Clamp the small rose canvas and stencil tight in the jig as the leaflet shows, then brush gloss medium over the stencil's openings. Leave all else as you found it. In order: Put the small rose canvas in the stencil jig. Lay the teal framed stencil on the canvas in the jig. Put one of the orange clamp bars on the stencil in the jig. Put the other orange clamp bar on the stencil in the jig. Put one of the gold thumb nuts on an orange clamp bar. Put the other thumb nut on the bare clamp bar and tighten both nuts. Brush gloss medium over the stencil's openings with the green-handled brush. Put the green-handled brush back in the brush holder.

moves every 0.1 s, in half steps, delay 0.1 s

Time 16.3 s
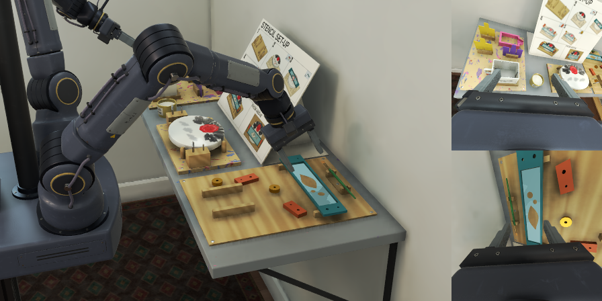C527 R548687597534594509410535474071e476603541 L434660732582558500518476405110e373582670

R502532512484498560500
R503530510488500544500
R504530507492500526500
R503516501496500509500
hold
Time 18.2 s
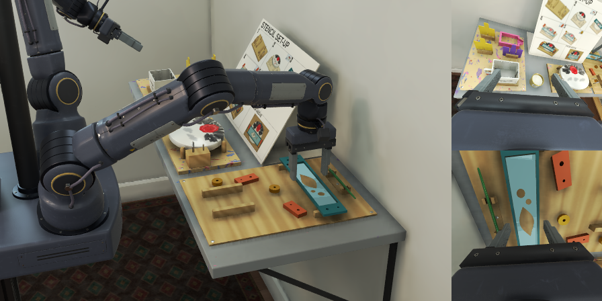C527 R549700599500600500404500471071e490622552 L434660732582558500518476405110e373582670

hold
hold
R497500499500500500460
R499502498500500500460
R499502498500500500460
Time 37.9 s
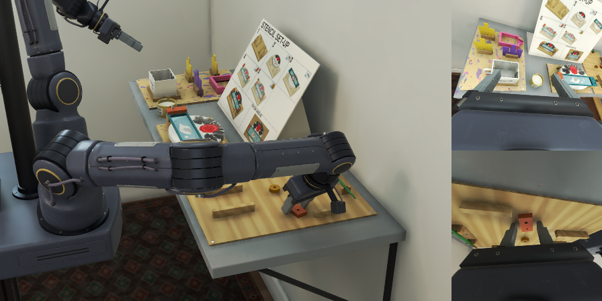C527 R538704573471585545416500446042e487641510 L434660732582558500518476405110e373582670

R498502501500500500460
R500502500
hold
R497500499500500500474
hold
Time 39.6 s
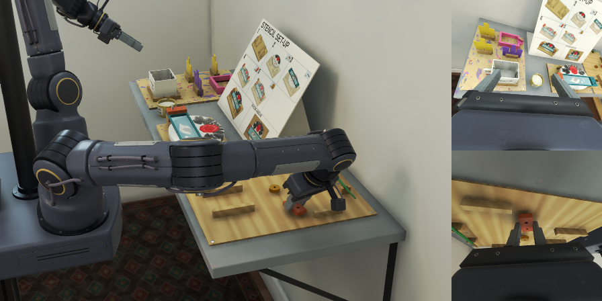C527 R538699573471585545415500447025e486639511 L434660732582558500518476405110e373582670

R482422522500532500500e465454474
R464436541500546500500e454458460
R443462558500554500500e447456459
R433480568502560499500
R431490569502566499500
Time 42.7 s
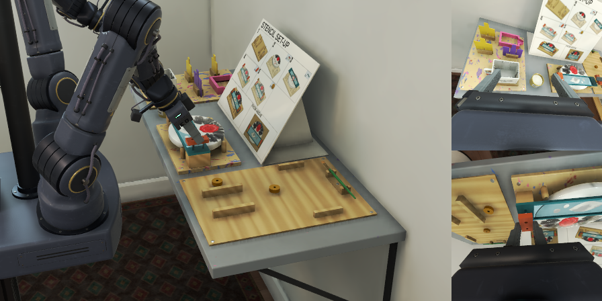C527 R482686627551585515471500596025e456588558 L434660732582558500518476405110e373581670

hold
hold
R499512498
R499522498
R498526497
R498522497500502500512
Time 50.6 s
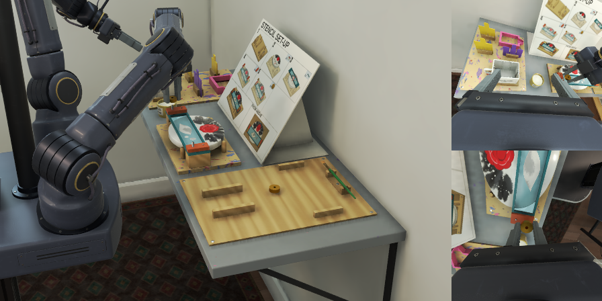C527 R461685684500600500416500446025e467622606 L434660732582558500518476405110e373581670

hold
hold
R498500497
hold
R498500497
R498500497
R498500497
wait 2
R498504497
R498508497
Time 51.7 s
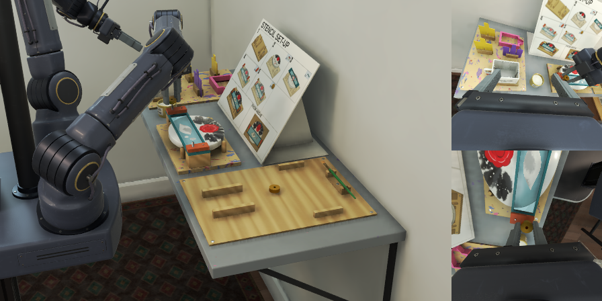C527 R460685684500600500416500445025e467622606 L434660732582558500518476405110e373581670

R501510497
R501510497
R499508498
hold
hold
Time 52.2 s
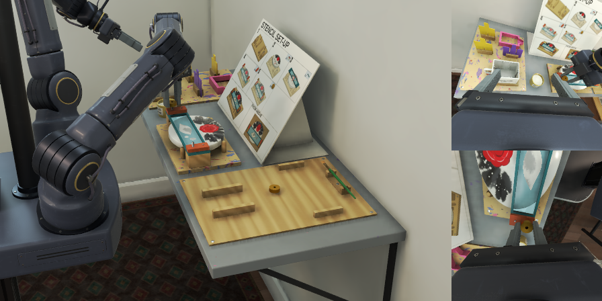C527 R460687684500600500416500445025e467622606 L434660732582558500518476405110e373581670

hold
R498506497
R498512497500500500511
R499512498
hold
R498502497
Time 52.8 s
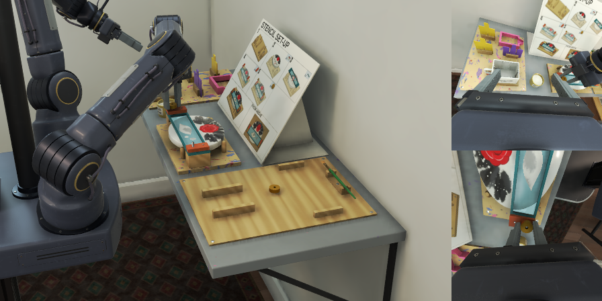C527 R460689684500600500416500446025e468623606 L434660732582558500518476405110e373581670

hold
hold
R500496496
R506480487
R516466475500498500500
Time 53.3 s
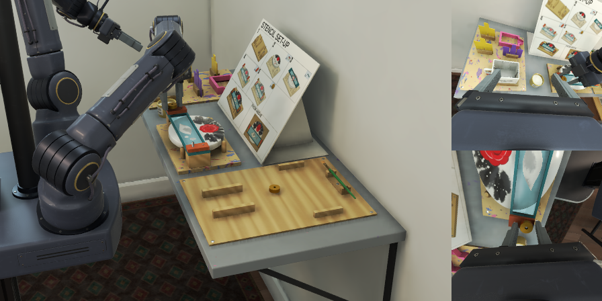C527 R460688684500600500416500445036e468622605 L434660732582558500518476405110e373581670

R534470451500494500500
R551486427500488500500
R560498415500484500500
R560504415500480500500
R560506415500478500500
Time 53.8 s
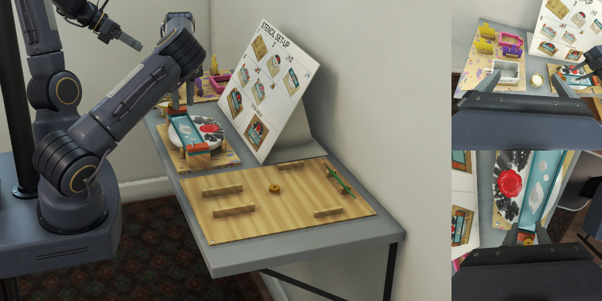C527 R472683668500600500422500438036e478617588 L434660732582558500517476405110e373581670

R562506414500478500506
R563506413499476498500
R560506415497474499500
R560506415498474501500
R563508413500472500500
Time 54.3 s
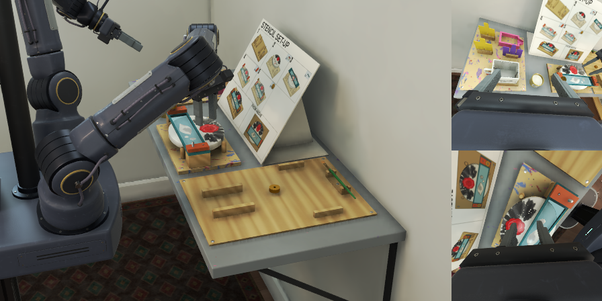C527 R489685646500600500438500422042e485616566 L434660732582558500517476405110e373581670

R562508414500472500500
R562506414500472500500
R558506416500474500500
R560508415500474500500
R560506415498476501500
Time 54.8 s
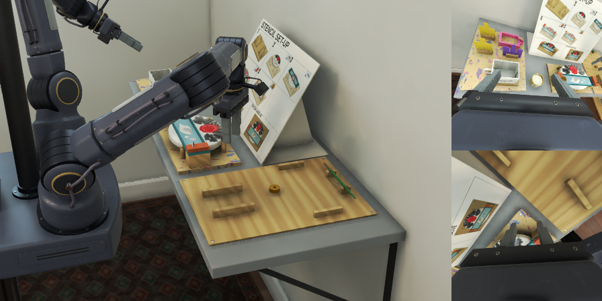C527 R506686623500600501460501408042e487617546 L434660732582558500517476405110e373581670

R560506415497478499500
R562508414499478498500
R561512417500478500500
R555524423500482500500
R548538431500486500500
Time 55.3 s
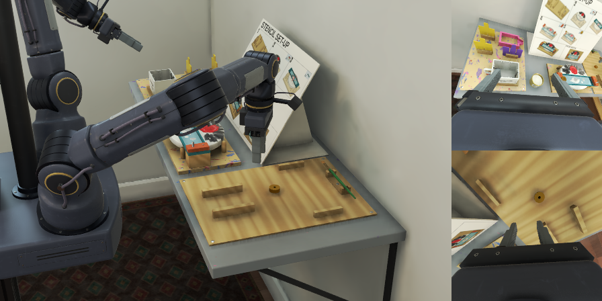C527 R522689601500600500480500402042e487620531 L434660732582558500518476405110e373581670

R531544457500490500500
R512542481
R501526495499498498500
hold
R497502499
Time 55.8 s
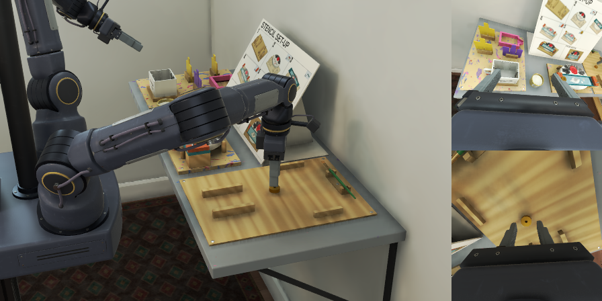C527 R528698593500600500486500401042e488624528 L434660732582558500518476405110e373581670

hold
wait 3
R500502500
hold
hold
hold
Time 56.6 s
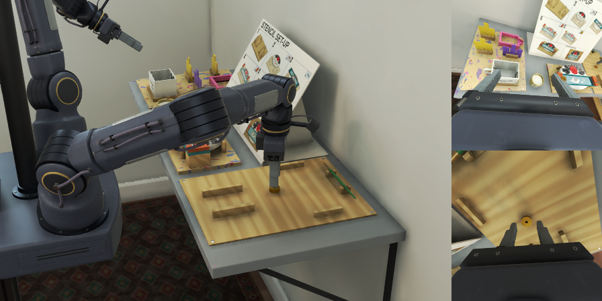C527 R528698594500600500486500401042e488624528 L434660732582558500518476405110e373581670

R498516501
R498530501
R500536500
R499530498500498500500
R497520499
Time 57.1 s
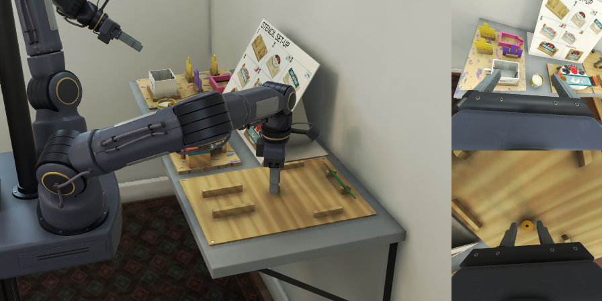C527 R528704594500600500486500401042e489627528 L434660732582558500518476405110e373581670

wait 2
R499500498500500500460
R499500498500500500460
R499500498500500500460
hold
R499502498502500499466
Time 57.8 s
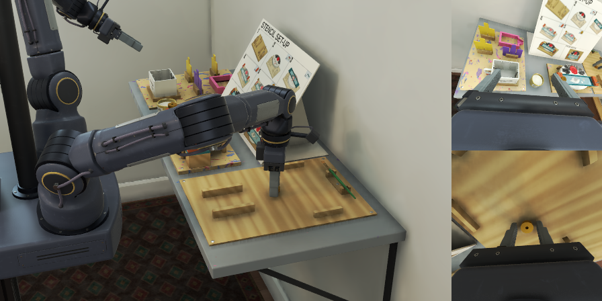C527 R528705594500600500487500401027e490628528 L434660732582558500518476405110e373581670

hold
hold
R498502501
hold
hold
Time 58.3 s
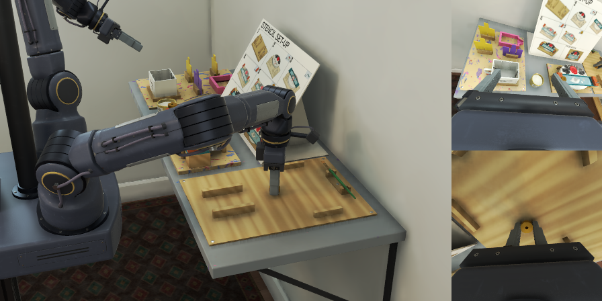C527 R528705594500600500487500401025e490628528 L434660732582558500518476405110e373581670

hold
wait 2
R499476498 L512510481496508505460
R496446500500496500500 L526518460491516512460
R484422509500482500500 L538528437488526519460
R467418519500468500500 L542534421486534524460
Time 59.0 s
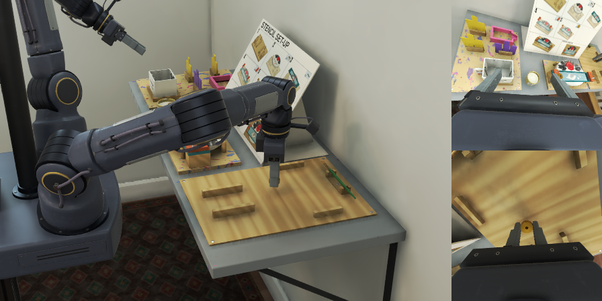C527 R527695595500600500492500400025e487623528 L439663725576564488509471405092e374582671

R440436536500458500500 L543538411488538532460
R420466550498450501500 L537540407491540537465
R407484555498444501500 L530540403497544543500
R405488559500442500500 L525540403505546550500
R405490559500442500500 L525536407524548553500
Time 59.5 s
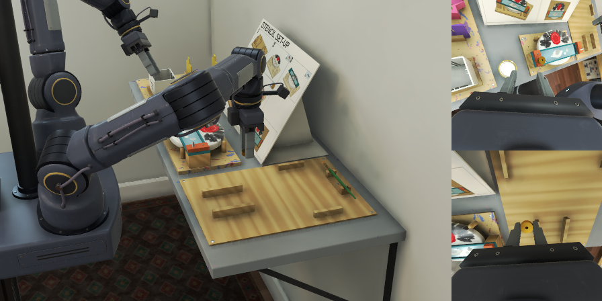C527 R507684608500600500538499408025e485617533 L449674700538584462485465408042e379583676

R406490558501442502500 L527532418540550551500
R405490556501446502500 L540524433555548540500
R411492553500454500500 L549516453561542525500
R421498547500464500500 L537518472544528509500
R437506538501476502500 L518526487522512501500
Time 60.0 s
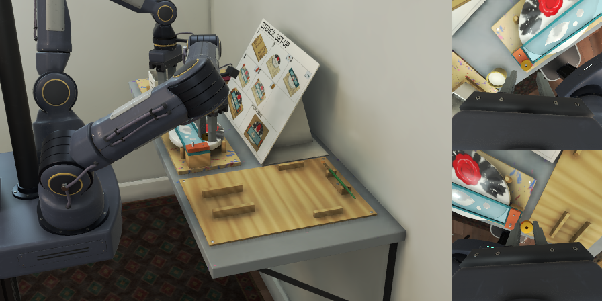C527 R483682622501600499575499434025e487617545 L460680684500600497456497410042e392584679

R459514526501488502500 L503522498
R479520512 L500510500502500499500
R492516502
hold
hold
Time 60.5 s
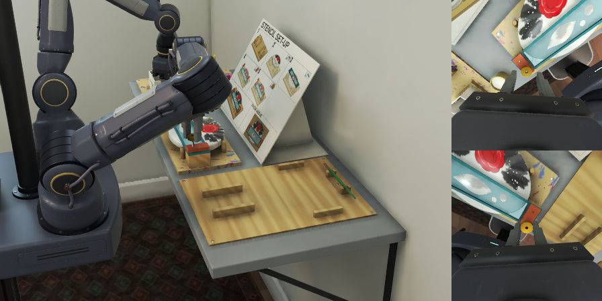C527 R478685626500600500578500438025e488618549 L460682684500600500455500411042e393584680

hold
R499504498 L499514498500498500500
R501508497 L500528500500496500500
R501512497 L498532501500494500500
R499512498 L497528499
R497508499 L497518499
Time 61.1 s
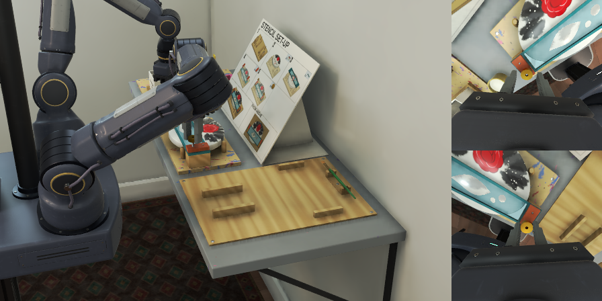C527 R478687626500600500578500438025e488619549 L460688684500600500457500410042e397585681

hold
L497502499500498500500
L497500499500498500460
L499500498500500500460
L499500498502500499460
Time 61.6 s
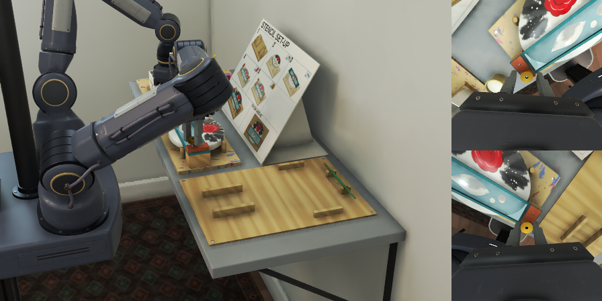C527 R478687626500600500578500438025e489619549 L460689684500600500458500409042e397585681

L499502498502500499462
L499502498500500500500
hold
hold
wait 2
R499508498
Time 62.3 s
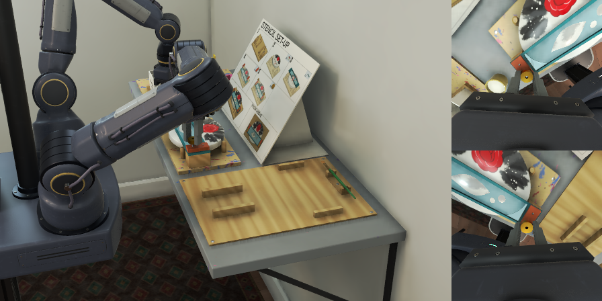C527 R478687626500600500578500438025e489619549 L460689684500600500458500409025e397585681

R499514498502508499500 L499502498500508500500
R499512498502544499500 L499502498500548500500
R499504498500584500500 L499502498500590500500
R499502498500604500500 L499502498500610500500
R499502498500612500500e480472502 L499502498500618500500
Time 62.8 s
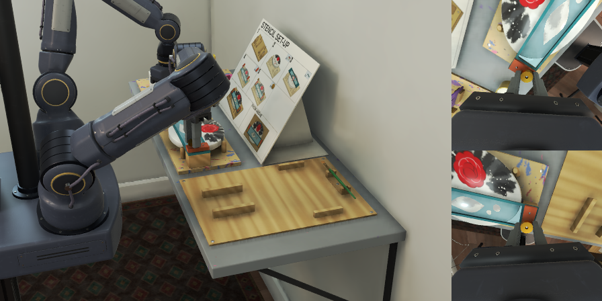C527 R478689626500600500538500407025e486614550 L460689684500600500417500444025e397585682

R499502498500610500500 L499502498500616500500
R499502498500608500500 L499502498500614500500
R499502498500608500500 L499502498500616500500
R499502498500608500500 L499502498500616500500
R499502498500610500500 L499502498500616500500
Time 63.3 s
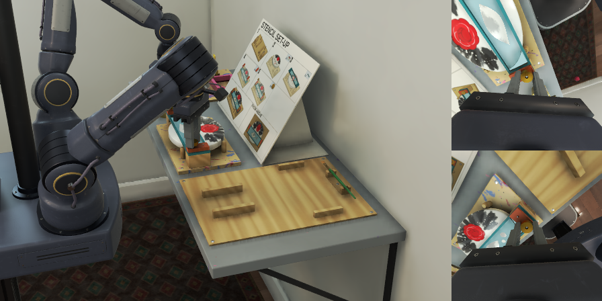C527 R478689626500600500441500419025e480607551 L460689684500600500412500547025e396586683

R499502498500608500500 L497502499500614500500
R499502498500610500500 L497502499500618500500
R499502498502608499500 L497502499500616500500
R499502498502608499500 L497502499500616500500
R499502498500608500500 L497502499500614500500
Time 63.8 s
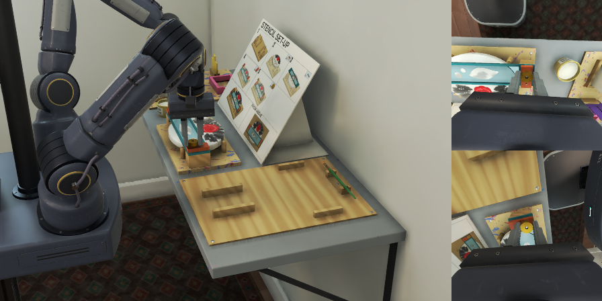C527 R478689626500600501400500505025e473600554 L461689684500600500498500600025e396587685

R499502498500610500500 L497502499500616500500
R499502498500608500500 L497502499500616500500
R499502498500610500500 L497502499500618500500e494506513
R499502498500608500500 L497502499502616499500
R499502498500608500500 L497502499502616499500
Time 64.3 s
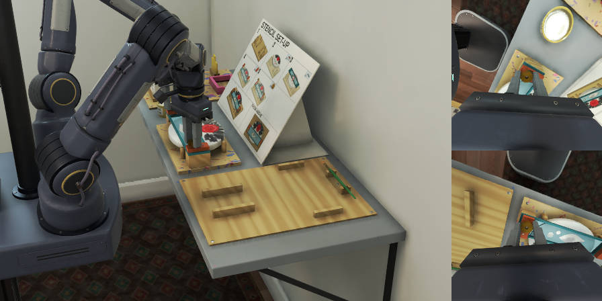C527 R478689626500600500451500587025e466595557 L460689684500600500587500550025e395588688

R499502498500608500500 L497502499500616500500
R499502498500608500500 L498502501500614500500
R499502498500608500500 L498502501502614499500
R499502498500610500500 L498502501502616499500
R499502498500610500500e483490507 L498502501502618499500
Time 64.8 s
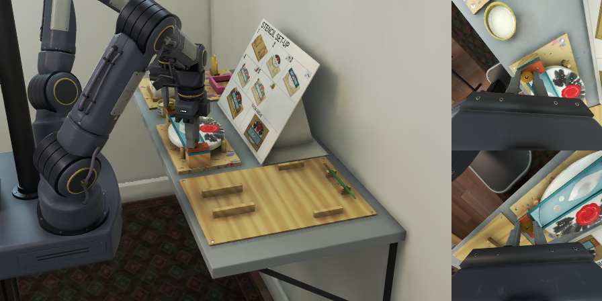C527 R478689626500600500548500588025e460591561 L460689684500600500586500448025e395589690

R499502498500608500500 L498502501502616499500
R499502498500602500510 L498502501502608499510
R499502498500564500509 L500502500500566500509
L500502500500526500500
hold
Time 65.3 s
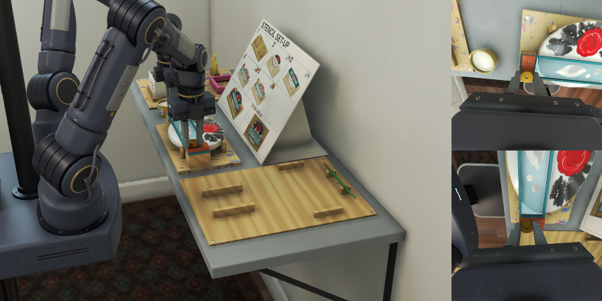C527 R478689626500600500593500537029e457589563 L460689684500600500529500404032e394590692

L499502498
hold
R497502499500492500500 L498500497502492499500
R497502499500452500500 L499500498500452500500
R499502498500408500500 L499502498500408500500
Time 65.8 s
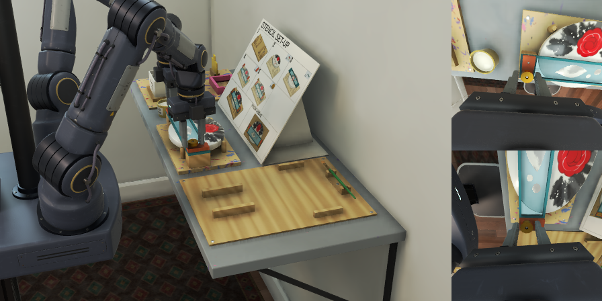C527 R478689626500600500586500551034e458589563 L460689684500600500543500410034e394590691

R501502497502386499500 L499502498500386500500
R499502498502382499500 L498500497500384500500
R499502498499382498500 L499500498500382500500
R499500498499384498500 L497502499500382500500
R499500498500384500500 L499502498500382500500e500498496
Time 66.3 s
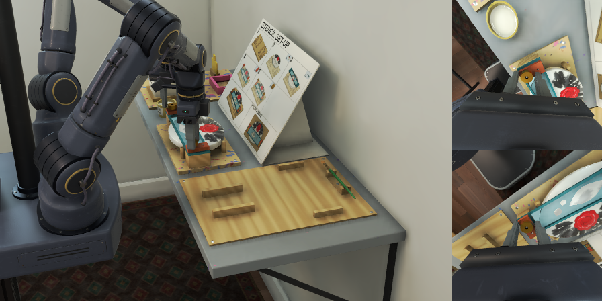C527 R478689626501600500497500600034e465593558 L460689684500600500600500494034e395588688

R499502498500382500500 L499502498500382500500
R499502498500382500500 L499502498500384500500
R497502499500380500500 L499500498500380500500
R497502499500384500500 L497500499500384500500
R499502498500382500500 L497502499500380500500
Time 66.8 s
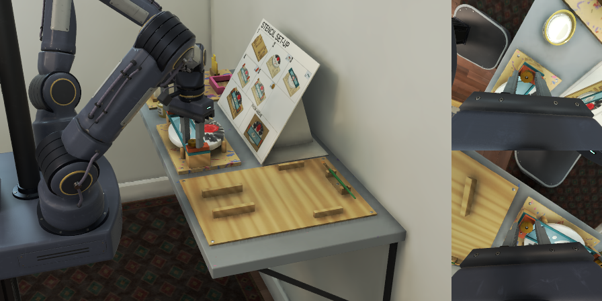C527 R478689626501600500410500544034e472599555 L460689684500600500552500585034e395587686

R499502498500382500500 L499502498500380500500
R499502498500382500500 L499500498500382500500
R499502498500384500500 L499500498500384500500
R499502498500382500500 L499502498500382500500
R497502499500380500500 L499502498500380500500
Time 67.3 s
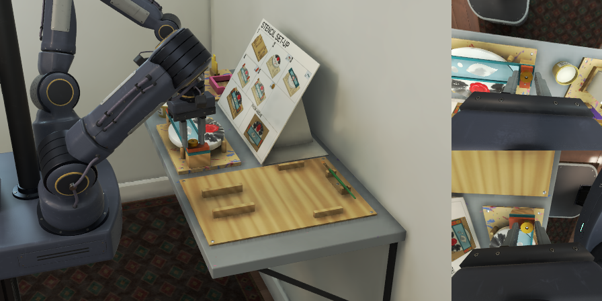C527 R478689626500600500420500440034e480607551 L460689684500600500447500585034e396586684

R497502499500384500500 L499502498500384500500
R499502498500382500500 L499500498499382498500
R499502498500382500500 L499500498499382498500
R497502499500380500500 L497502499500380500500
R499502498499382498500 L497502499500382500500
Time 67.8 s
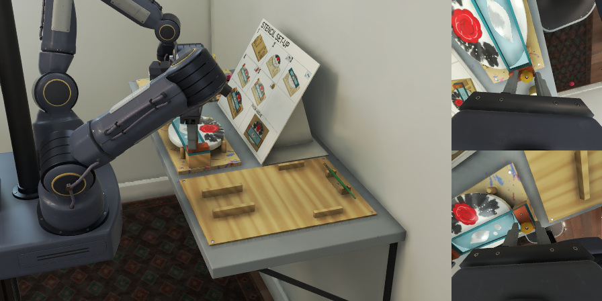C527 R478689626500600500516500401034e487616549 L460689684500600500400500493034e397585682

R499502498499382498500 L499502498500382500500
R497502499500392500466e522538499 L499500498500392500466
R497502499500430500500 L499500498500430500500
R499502498500474500500
L497502499500496500500
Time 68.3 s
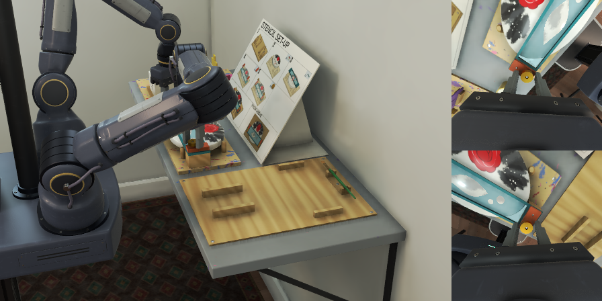C527 R478689626500600500579500439034e491623549 L461689684500600500431500427034e398585680

hold
hold
hold
hold
R499502498500548500500 L499502498502548499500
R499502498500596500500 L499502498502598499500e495504512
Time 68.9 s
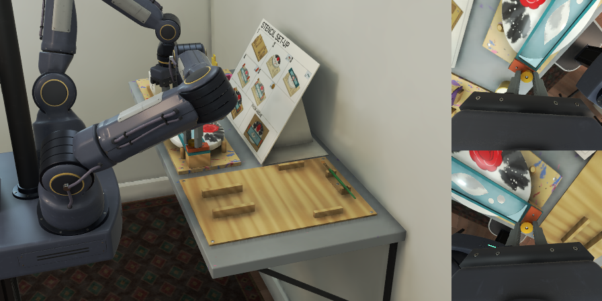C527 R478689626500600500570500429025e490622549 L460689684500600500422500437025e397585681

R499502498500616500500 L499502498500616500500
R499502498500618500500 L499502498500616500500
R499502498500620500500 L499502498500620500500
R499502498500616500500 L499502498500616500500
R499502498500618500500 L497502499500618500500
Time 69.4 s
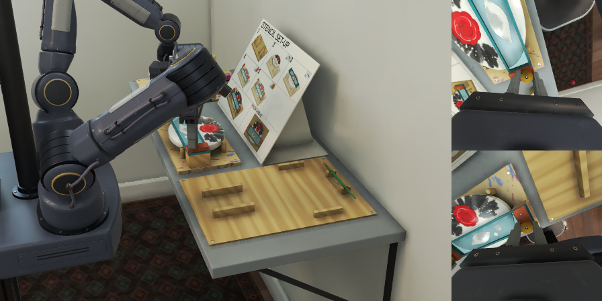C527 R478689626500600500470500404025e484612550 L460689684500600500408500538025e397586683

R499502498500620500500 L497502499500620500500
R499502498500620500500 L497502499500620500500
R499502498500620500500 L497502499500620500500
R499502498500618500500 L497502499500618500500
R499502498500618500500 L497502499500618500500
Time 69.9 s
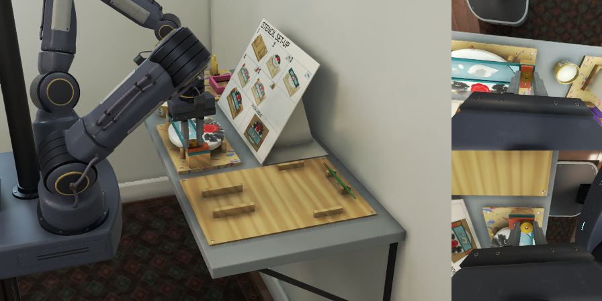C527 R478689626500600500401500483025e477603553 L461689684500600500492500600025e396586685

R499502498500616500500 L497502499500618500500
R499502498500618500500 L497502499500618500500
R499502498500620500500 L497502499500620500500
R499502498500618500500 L497502499500618500500
R499502498500616500500 L497502499500616500500e494506513
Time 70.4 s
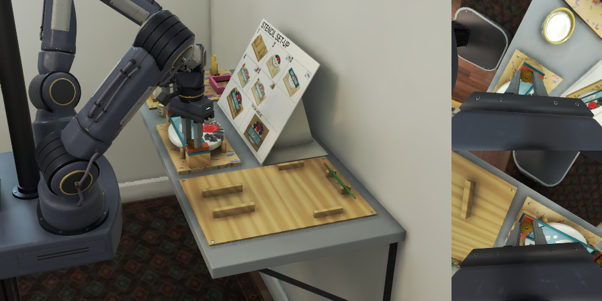C527 R478689626500600500439500579025e469596556 L460689684500600500585500553025e396587687

R499502498500618500500 L497502499502618499500
R499502498500620500500 L498502501502620499500
R499502498500618500500 L498502501500618500500
R499502498500620500500 L498502501500620500500
R499502498500620500500 L498502501502620499500
